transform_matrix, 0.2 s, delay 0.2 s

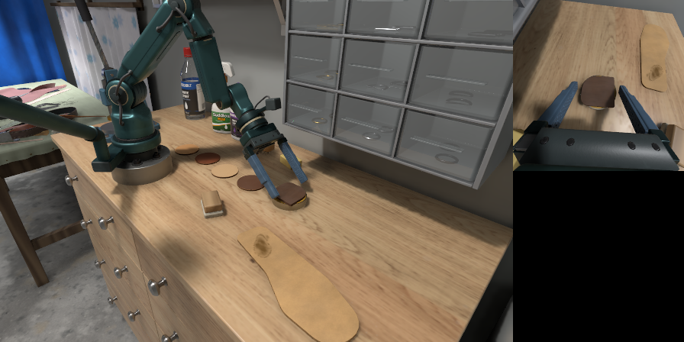R 364 -121 38, 51 -52 -68, -71 -70 0, 80. Camera 318 -689 381, -3 88 -48, 100 3 -1
matrix: 0.481 -0.711 0.513 0.364 -0.483 -0.704 -0.521 -0.121 0.732 0.003 -0.682 0.038; gripper: 0.080

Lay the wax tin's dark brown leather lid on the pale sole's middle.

matrix: 0.482 -0.710 0.514 0.366 -0.482 -0.704 -0.521 -0.122 0.732 0.003 -0.682 0.034; gripper: 0.031
